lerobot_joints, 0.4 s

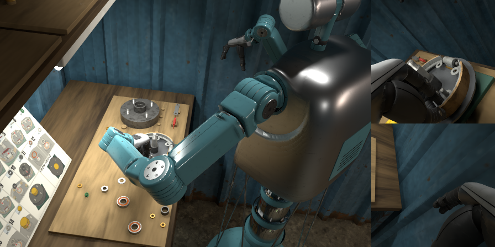R joints 37 17 -23 127 16 -115 32, 454 -171 253, 0 0 -100, 100 0 0, 96, tips 15 -12 123, 21 106 124, 4 106 125. L joints 0 65 -14 95 110 -58 -74, 359 356 75, 1 -18 -98, -42 89 -16, 2, tips 15 -38 124, 22 -54 126, 4 -56 125. Torso joints 405. Base. Camera -364 869 962, 56 -54 -63, -65 -76 7
{"right_j1.pos": 36.9, "right_j2.pos": 17.4, "right_j3.pos": -23.5, "right_j4.pos": 126.6, "right_j5.pos": 16.0, "right_j6.pos": -115.2, "right_j7.pos": 32.3, "right_grip.pos": 100, "right_thumb_x.pos": 15.0, "right_thumb_y.pos": -12.0, "right_thumb_z.pos": 123.1, "right_index_x.pos": 21.2, "right_index_y.pos": 105.6, "right_index_z.pos": 124.3, "right_middle_x.pos": 4.0, "right_middle_y.pos": 106.3, "right_middle_z.pos": 125.3, "left_j1.pos": -0.4, "left_j2.pos": 65.2, "left_j3.pos": -13.7, "left_j4.pos": 94.6, "left_j5.pos": 110.3, "left_j6.pos": -57.9, "left_j7.pos": -73.7, "left_grip.pos": 2, "left_thumb_x.pos": 14.8, "left_thumb_y.pos": -37.7, "left_thumb_z.pos": 124.1, "left_index_x.pos": 21.8, "left_index_y.pos": -54.2, "left_index_z.pos": 125.8, "left_middle_x.pos": 4.2, "left_middle_y.pos": -55.9, "left_middle_z.pos": 125.0, "t1.pos": 405.0, "forward.pos": 0.0, "left.pos": 0.0, "turn_left.pos": 0.0}

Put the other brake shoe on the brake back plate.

{"right_j1.pos": 36.9, "right_j2.pos": 17.4, "right_j3.pos": -23.5, "right_j4.pos": 126.6, "right_j5.pos": 16.0, "right_j6.pos": -115.2, "right_j7.pos": 32.3, "right_grip.pos": 100, "right_thumb_x.pos": 15.0, "right_thumb_y.pos": -12.0, "right_thumb_z.pos": 123.1, "right_index_x.pos": 21.2, "right_index_y.pos": 105.6, "right_index_z.pos": 124.3, "right_middle_x.pos": 4.0, "right_middle_y.pos": 106.3, "right_middle_z.pos": 125.3, "left_j1.pos": -0.4, "left_j2.pos": 65.1, "left_j3.pos": -13.7, "left_j4.pos": 94.4, "left_j5.pos": 110.4, "left_j6.pos": -57.9, "left_j7.pos": -73.8, "left_grip.pos": 15, "left_thumb_x.pos": 14.7, "left_thumb_y.pos": -30.4, "left_thumb_z.pos": 124.1, "left_index_x.pos": 21.8, "left_index_y.pos": -62.7, "left_index_z.pos": 125.0, "left_middle_x.pos": 3.7, "left_middle_y.pos": -62.3, "left_middle_z.pos": 125.2, "t1.pos": 405.0, "forward.pos": 0.0, "left.pos": 0.0, "turn_left.pos": 0.0}
